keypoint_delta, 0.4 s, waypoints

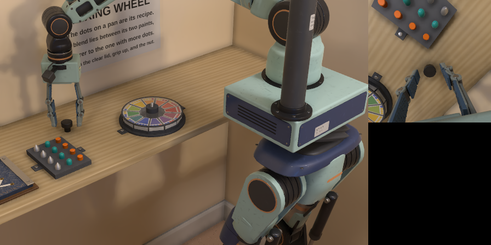R -320 821 1420, -1 100 0, -100 -1 -5, 56. Base. Camera 861, 0 51 86, 100 -1 0

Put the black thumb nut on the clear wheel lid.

R500502500466500498534500502 B500500500
